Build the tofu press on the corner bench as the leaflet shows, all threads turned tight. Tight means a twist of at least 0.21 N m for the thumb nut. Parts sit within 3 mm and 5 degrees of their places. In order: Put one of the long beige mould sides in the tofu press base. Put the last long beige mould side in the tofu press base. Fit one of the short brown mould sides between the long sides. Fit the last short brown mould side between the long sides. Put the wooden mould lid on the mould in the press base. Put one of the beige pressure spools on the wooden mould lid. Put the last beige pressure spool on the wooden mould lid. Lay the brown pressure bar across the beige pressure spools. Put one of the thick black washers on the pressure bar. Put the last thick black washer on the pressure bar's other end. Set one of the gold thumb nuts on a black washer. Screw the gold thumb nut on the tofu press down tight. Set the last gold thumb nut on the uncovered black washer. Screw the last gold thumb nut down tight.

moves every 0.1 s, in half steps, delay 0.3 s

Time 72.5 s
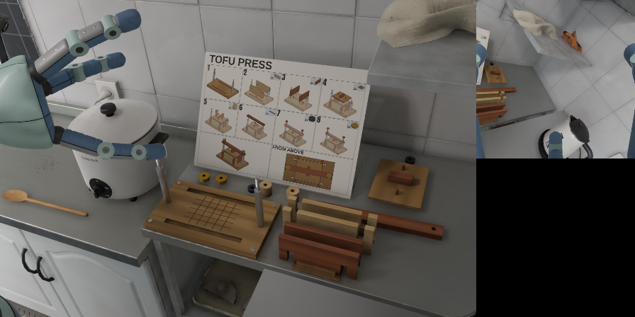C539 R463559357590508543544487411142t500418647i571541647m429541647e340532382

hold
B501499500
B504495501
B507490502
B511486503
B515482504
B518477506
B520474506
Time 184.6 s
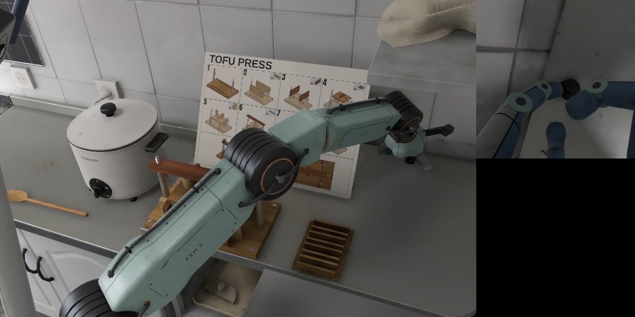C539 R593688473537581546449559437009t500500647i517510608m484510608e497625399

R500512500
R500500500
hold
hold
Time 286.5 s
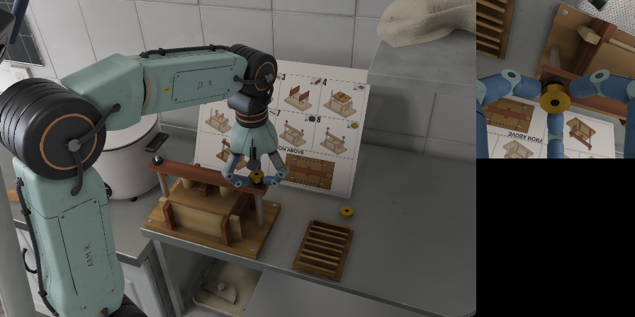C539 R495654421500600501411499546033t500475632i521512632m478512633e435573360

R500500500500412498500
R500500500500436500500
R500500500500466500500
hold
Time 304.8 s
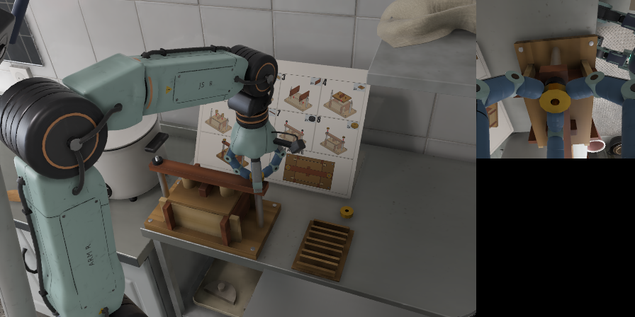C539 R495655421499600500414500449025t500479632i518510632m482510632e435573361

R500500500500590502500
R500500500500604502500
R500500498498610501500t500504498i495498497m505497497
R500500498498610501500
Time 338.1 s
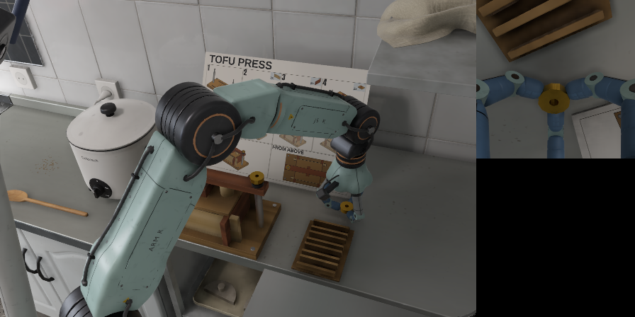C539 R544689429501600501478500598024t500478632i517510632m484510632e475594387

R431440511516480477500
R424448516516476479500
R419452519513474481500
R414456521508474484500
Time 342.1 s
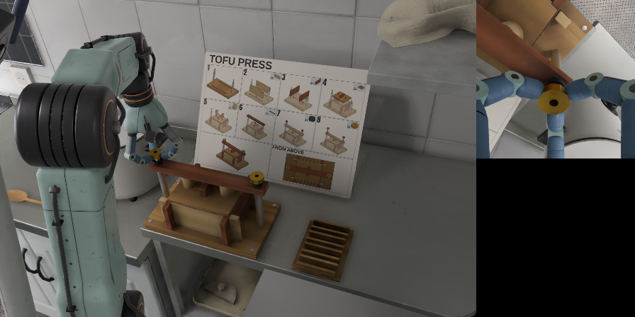C539 R440655446503600498403504523023t500478632i516510631m484510631e440574362

R500500500
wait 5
Ri497496498m504497498
R502498499503500503500i496496498m505496498
R504496499505504505500t500505498
R504496499503524505500i495496497
R502498499501546502500t500504498m506496497
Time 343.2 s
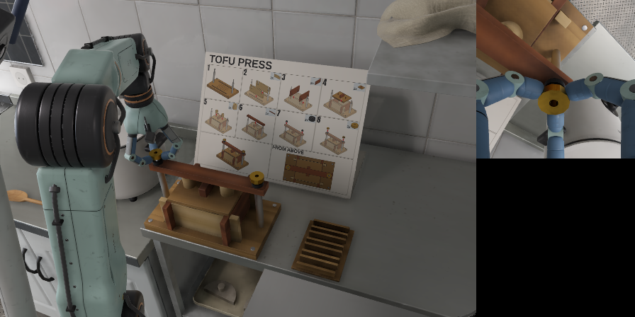C539 R440655446503600498403504523023t500479632i516510631m483510631e440574362

R502498499500574500500
R502498499500596500500
R502498499500606502500
R500498498500608502500
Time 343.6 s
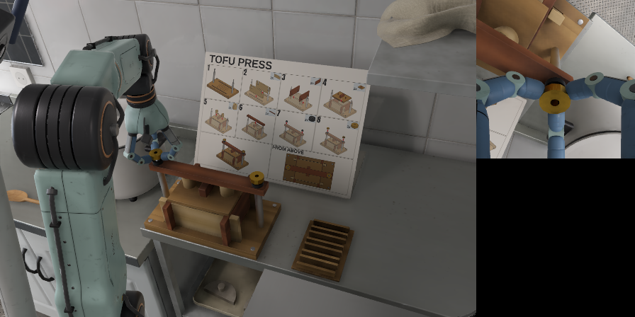C539 R440655446500600500408500540023t500479632i517510632m484510632e440574360

R500498498498608501500
R500498498498608500500
R500498498500608500500
R500498498500608500500
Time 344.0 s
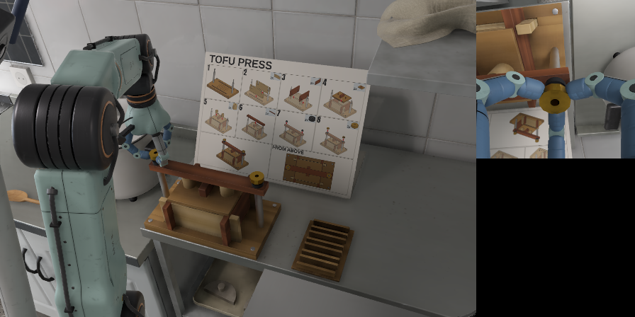C539 R440655446500600500459500591023t500479632i517510632m484511632e440574360

R500498498500610502500
R499498498500608502500i494496496m505494496
R499498498500608500500
R499498498500606500500
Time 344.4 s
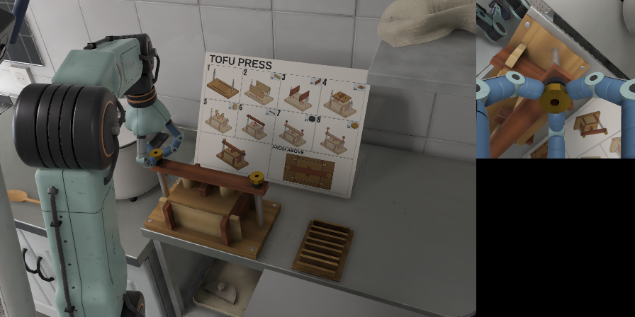C539 R441655446501600500537500593023t500479632i517510632m484511632e440574361

R499498498500606502500
R498498500500606502500
R498498500498608500500
R498498500498606500500
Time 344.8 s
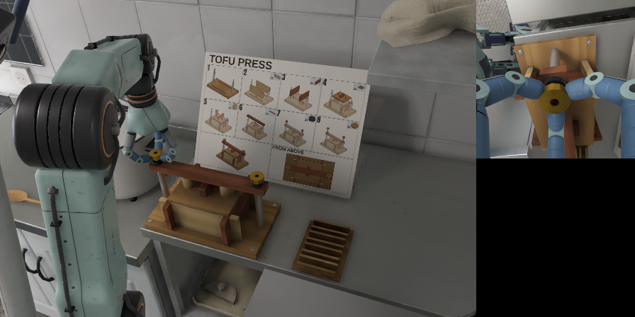C539 R441655446500600500592500538023t500479632i517510632m484510632e440574361

R498498501500606500500
R498498501500606500500
R498498501500606500500
R500498502500600500500
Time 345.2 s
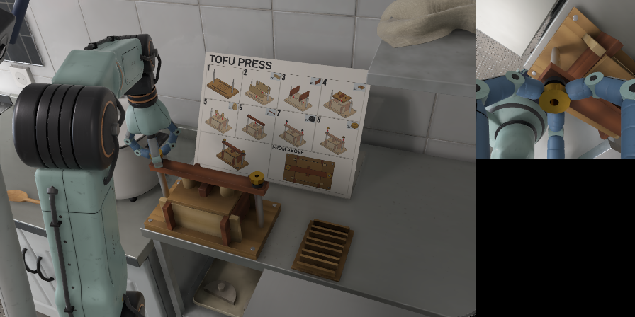C539 R441655445500600499592500461023t500479632i517510632m484510632e440574361

R500498502500562500500
R500498502500524500500
hold
hold
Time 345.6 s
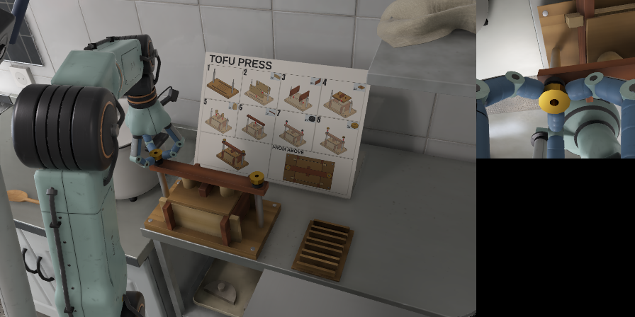C539 R441655445500600500539500408023t500479632i517510632m484510632e440574360

R500500500500500500500
hold
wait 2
Rt500503498i495497497m504496496
Rt500501500i498499499m502498499
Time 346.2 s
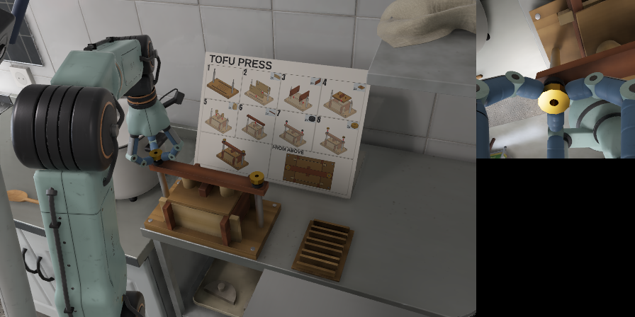C539 R441655445500600500528500404023t500479632i516510632m484510632e440574360

Rt500499500i501500500m499500500
Rt500497500i503501500m498501500
Rt500496500i503502500m497502500
hold
Rt500499500
Ri502501500m498501500
R500500500500498500500
R500500500500480500500
R500498502500456500500
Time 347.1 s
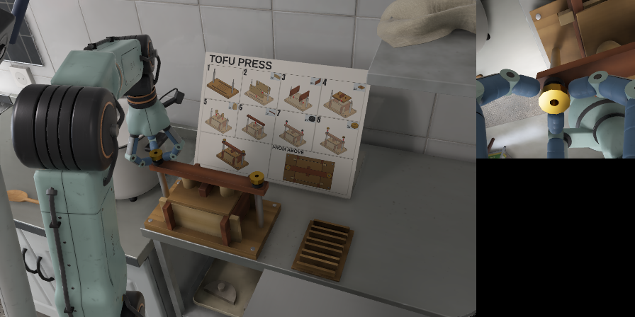C539 R441655445500600500528500404031t500474632i520512632m480512632e440574360

R500498502500430500500
R500500500500406500500
R500500500502392500500
R500500500502390500500
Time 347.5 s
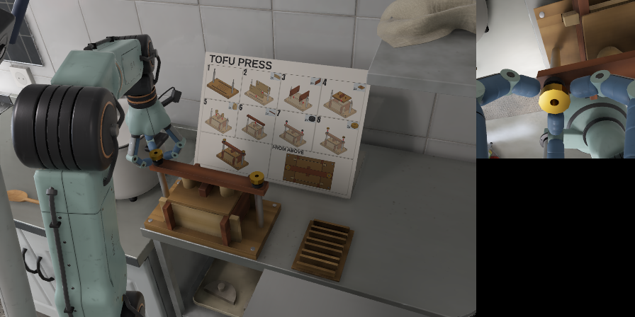C539 R441655446500600500543500410033t500475632i521512632m479512632e440574360

R500500500500390500500
R500500500500390498500
R500500500502390500500
R500500500502390500500
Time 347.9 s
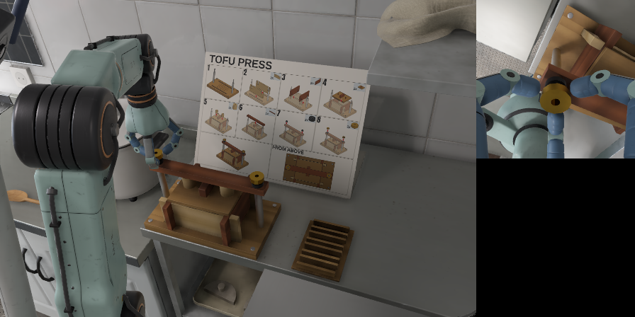C539 R441655446500600500593500464033t500475632i521512632m479512632e440574361

R500500500500390500500
R500500500500390498500
R500500500500392498500
R500500500500392500500
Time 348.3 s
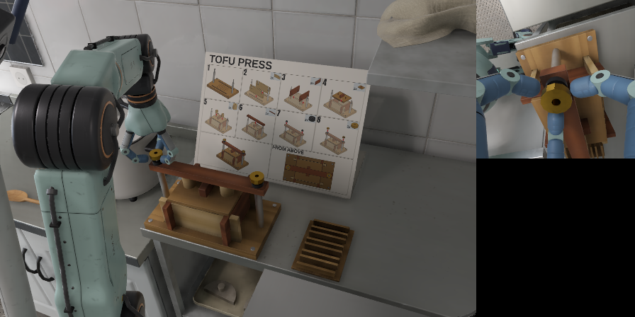C539 R441655446500600500590500544033t500475632i521512632m479512632e440574361

R500500500500390500500
R502500500502390500500
R500500498502388500500
R500500498500390498500
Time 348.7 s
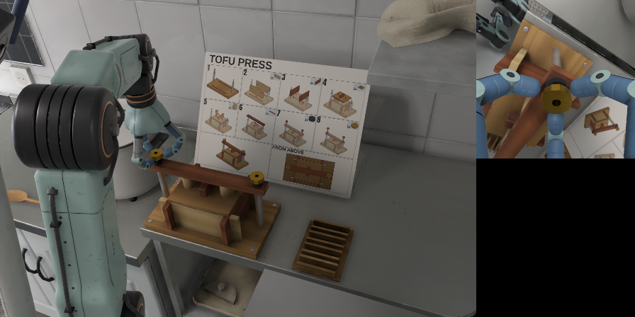C539 R440655446500600500530500595033t500475632i521512632m479512632e440574361

R500500500500390498500
R500500500500390500500
R500500500500390500500
R500500500500392498500
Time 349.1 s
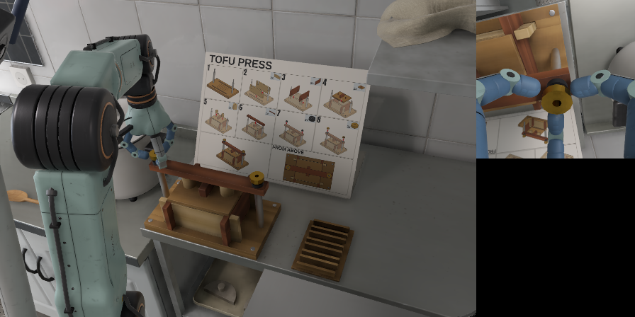C539 R441655445500600500450500586033t500475632i521512632m479512632e440574360

R500500500502390499500
R500500500502390500500
R500500500500392500500
R500500500500390498500
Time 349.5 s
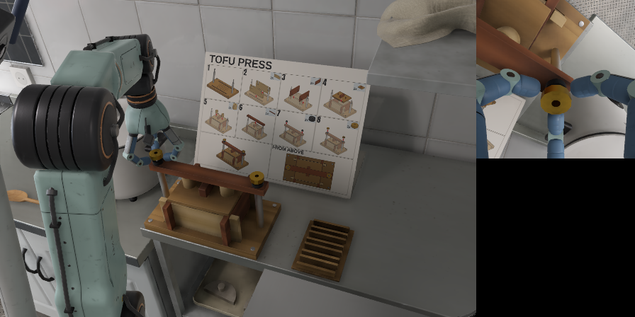C539 R441655445500600500403500523033t500475632i521512632m479512632e440574360

R500500500500390498500
R500500500500392500500
R500500500500408500500
R500500500502430500500
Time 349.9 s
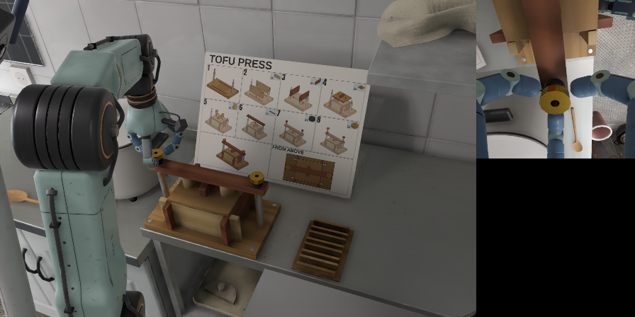C539 R441655445500600500417500444033t500475632i521512632m479512632e440574360

R498500500502460500500
hold
R500500500
hold
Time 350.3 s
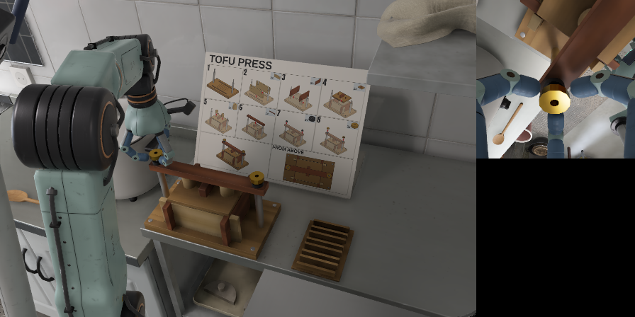C539 R441655445500600500471500404033t500475632i521512632m479512632e440574360

Rt500504500i498499500m503498500
Rt500506500i496498500m504498500
Rm504498500
Rt500499500i496498500m504498500
Rt500499500i500500501m500499500
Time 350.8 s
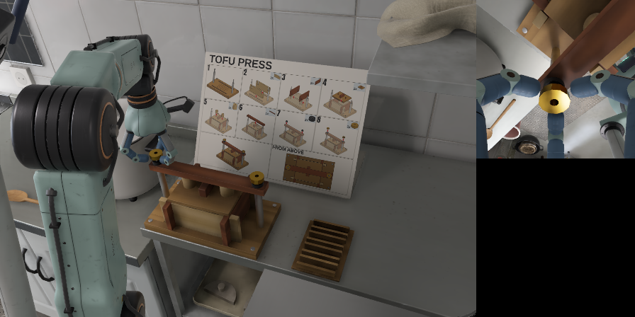C539 R441655445499600500477500403033t500475632i521512632m479512632e440574360

Rt500501499i498499499m503498498
Rt500505498i496497497m505497497
Rt500504498m504498497
hold
R500500500500518500500
R500500500500542500500i497498498
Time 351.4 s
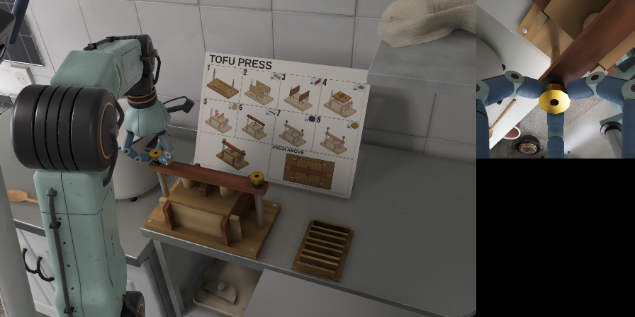C539 R441655445499600500477500403025t500479632i518510632m483510632e440574360

R500500500498572500500m503497498
R500500500498596501500
R500500500500606502500t500503498i495498497m504496497
R500500498500612500500t500504498i494498497m505496497
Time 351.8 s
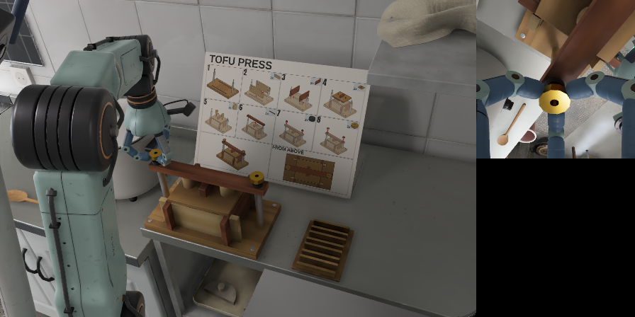C539 R441655445500600501456500410025t500479632i518509632m483510632e440574360

R500500498498612500500i494497497m505495497
R502498500498610501500
R502498500500612502500
R502500499500610500500
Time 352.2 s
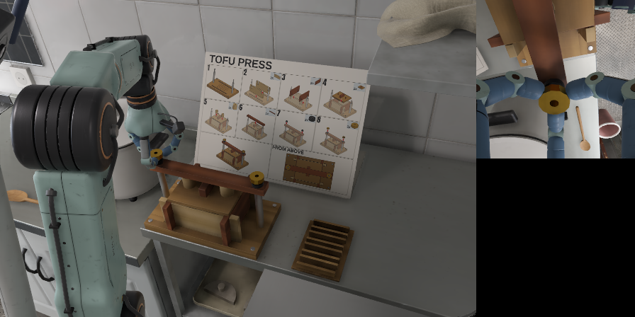C539 R440655445500600501405500468024t500479632i517510631m483510632e440574360

R502500499500610500500
R502500499500612502500m506495496
R502500499500612502500
R502500499498612501500
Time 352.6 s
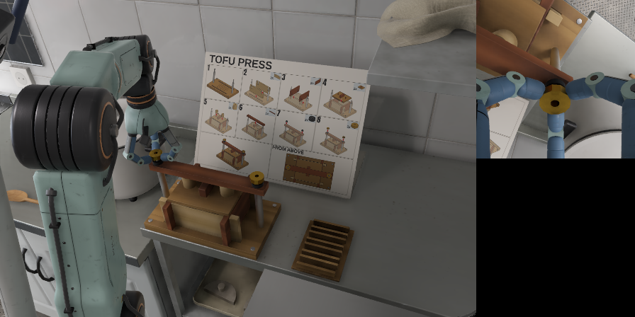C539 R440655446500600501412500548024t500480632i517510632m483510632e440574360

R500500498498610501500
R500500498500612502500
R501500496500610502500t500503499
R501500496500612502500
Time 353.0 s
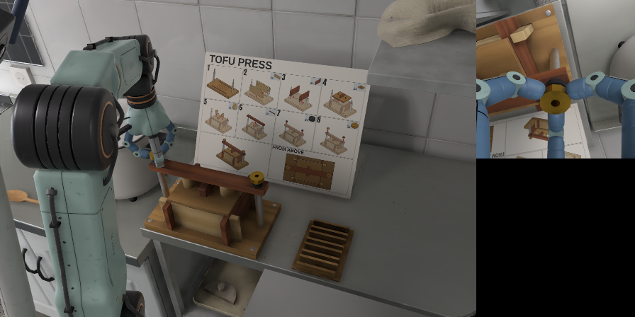C539 R440655446500600500477500597024t500480631i517510632m483510632e440574360

R500500498498610500500i494497496
R500500498498610500500
R500500498500610502500
R501500496500612502500
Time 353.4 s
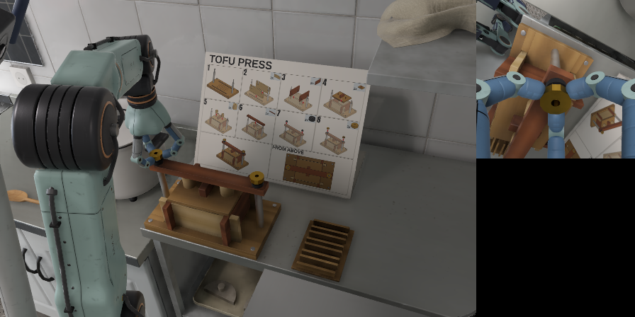C539 R441655446500600500556500583024t500480632i518510632m483510632e440574360

R501500496500612500500
R499500498500612500500
R499498498500610502500
R499500498500612502500m504495497
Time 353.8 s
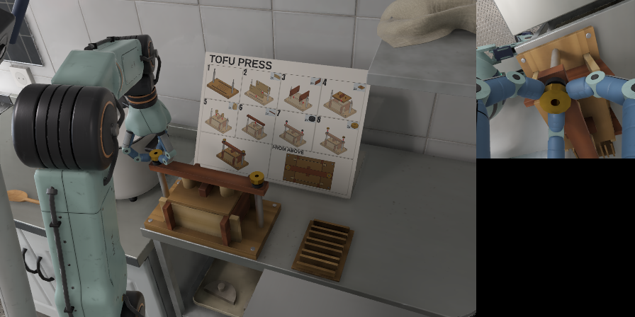C539 R441655446500600500599500515024t500479632i518510632m484510631e440574361

R499500498498612500500
R499500498498610500500
R500500500500592500500
R500498500500570500500
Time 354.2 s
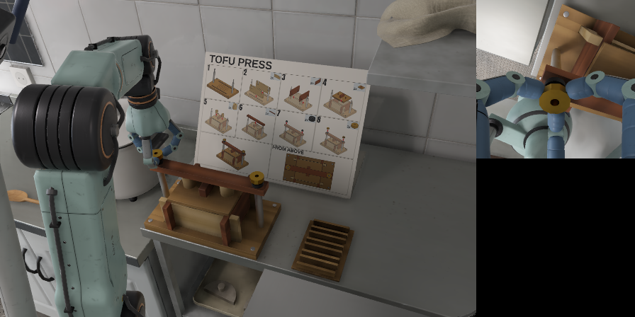C539 R441655445500600500578501437024t500479632i518509631m484510631e440574360

R498500500500540500500
R500500500
hold
hold
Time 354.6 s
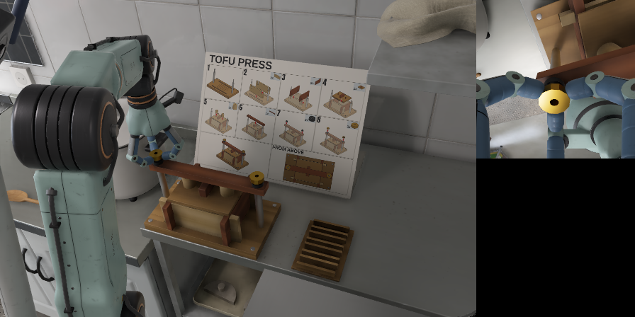C539 R441655445500600500527500404024t500479632i518509631m483510632e440574360

Rt500502498i496499498m503497498
Rt500501500i499500500m501499500
Rt500498500i502501500m499501500
Rt500496500i503502500m497502500
Rt500497500
hold
Rm498501500
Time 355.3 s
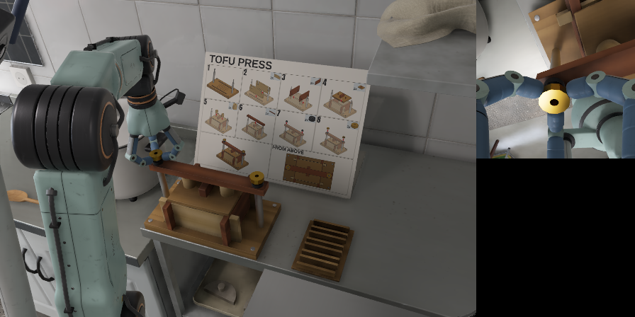C539 R441655445500600500525500403027t500477632i519510632m482511632e440574360

hold
R500500500500492500500i501501501
R500500500500470500500m499500501
R500500500500444500500
R500500500500416500500
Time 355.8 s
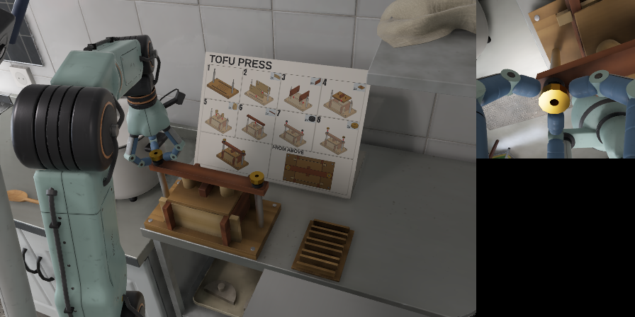C539 R441655445500600500525500403032t500475632i521511632m479512632e440574360

R500500500500398500500
R500500500500392500500
R500500500502390499500
R500500500502388499500
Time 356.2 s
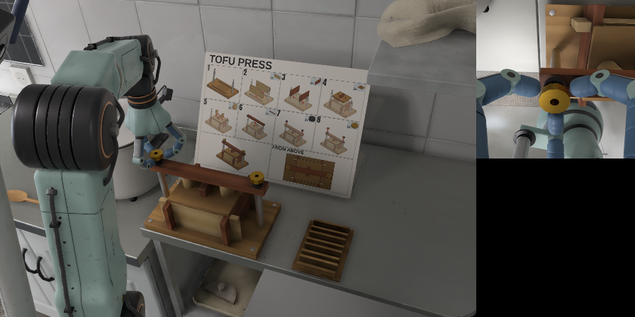C539 R441655445500600500568500427033t500475632i521512632m478512633e440574360

R499500498500390500500
R500500500500390500500
R500500500500388498500
R500500500502388499500
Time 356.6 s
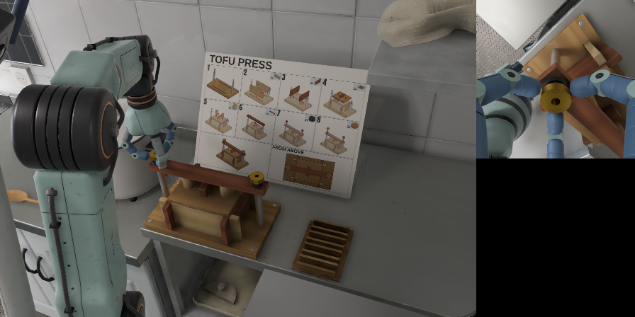C539 R441655445500600500600500500033t500475632i521512632m478512633e440574360

R500500500500390500500
R500500500500390500500
R500500500500388498500
R500500500502390499500
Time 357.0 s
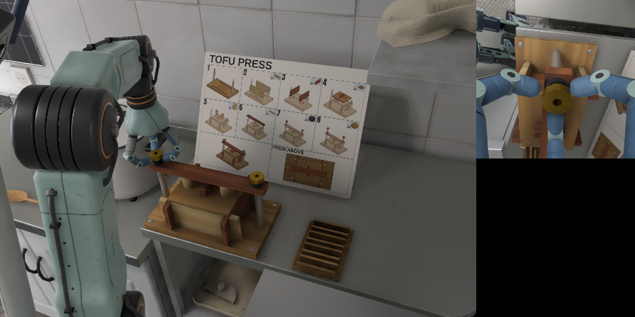C539 R441655445500600501567499574033t500475632i521512632m478512633e440574360

R500500500500390500500
R500500500500390500500
R500500500500390498500
R500500500502390499500
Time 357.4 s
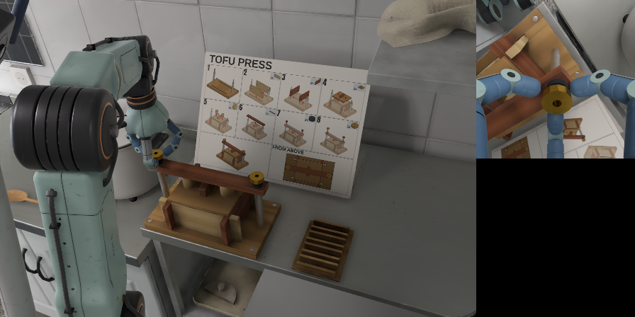C539 R441655445500600501491499600033t500475632i521512632m478512633e440574360

R500500500500388498500
R500500500500388498500
R500500500500390500500
R500500500500390500500
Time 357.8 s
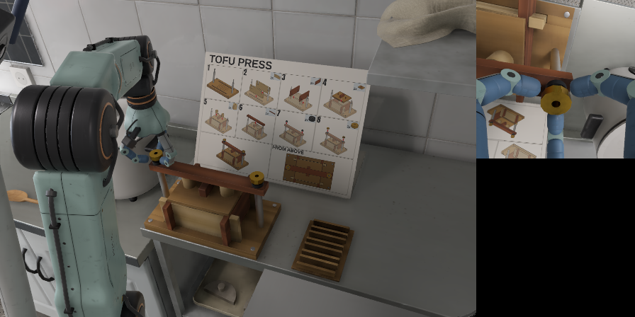C539 R441655445500600501421499561033t500475632i521512632m478512633e440574360

R500500500502388499500
R500500500502388499500
R500500500500390498500
R500500502500390500500
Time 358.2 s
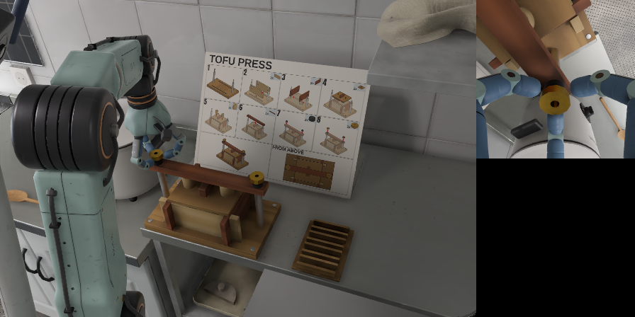C539 R441655445500600500402500482033t500475632i521512632m478512633e440574360

R500500500500398500500
R500500498500420498500
R500500500502446499500
R500500500500474500500
